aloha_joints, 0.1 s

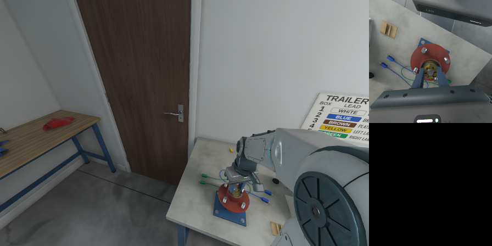R joints 30 -6 23 135 4 50 154, 352 -29 149, 0 1 -100, -28 96 1, 29. Torso joints 455. Base. Camera 13 158 668, 85 7 -53, 8 -100 0
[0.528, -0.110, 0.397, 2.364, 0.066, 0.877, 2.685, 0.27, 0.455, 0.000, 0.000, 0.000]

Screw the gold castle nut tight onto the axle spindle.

[0.527, -0.112, 0.397, 2.363, 0.066, 0.880, 2.685, 0.39, 0.455, 0.000, 0.000, 0.000]
